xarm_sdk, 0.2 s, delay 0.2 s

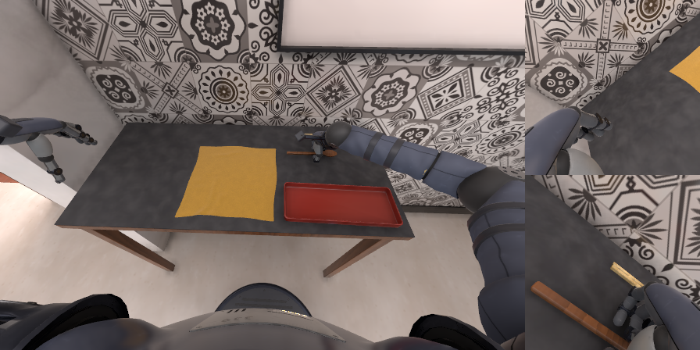R 641 -170 -4, 0 0 -100, 100 1 0, 15, tips 17 26 106, 18 68 107, 6 44 74, -10 40 66, -21 39 59. L 406 466 203, 0 0 -100, -100 0 0, 96, tips 15 12 123, 21 -106 124, 4 -106 125, -13 -107 122, -28 -104 102. Base. Head 3 53. Camera 124 4 545, 60 3 -80, 5 -100 0
right.set_servo_cartesian([641.2, -169.8, -4.4, 179.9, 0.1, 90.3])
right.set_gripper_position(129)
right.move_thumb(17.0, 26.2, 106.1)
right.move_index(17.7, 67.8, 107.2)
right.move_middle(5.9, 43.9, 74.0)
right.move_ring(-9.7, 40.1, 65.8)
right.move_little(-21.1, 39.2, 59.3)
left.set_servo_cartesian([406.3, 466.0, 203.0, 180.0, 0.0, -90.0])
left.set_gripper_position(850)
left.move_thumb(15.0, 12.0, 123.1)
left.move_index(21.1, -105.7, 124.2)
left.move_middle(4.0, -106.2, 125.3)
left.move_ring(-12.6, -106.9, 121.5)
left.move_little(-28.1, -104.4, 102.2)
base.move(0.0, 0.0, 0.0)
head.move(3.0, 53.3)

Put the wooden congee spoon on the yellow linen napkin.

right.set_servo_cartesian([641.0, -169.9, -4.8, 180.0, 0.1, 90.3])
right.set_gripper_position(60)
right.move_thumb(17.0, 31.2, 106.1)
right.move_index(17.7, 61.2, 107.2)
right.move_middle(5.9, 44.0, 74.0)
right.move_ring(-10.0, 40.0, 66.2)
right.move_little(-20.8, 39.2, 59.3)
left.set_servo_cartesian([406.4, 466.0, 202.9, 180.0, 0.0, -90.0])
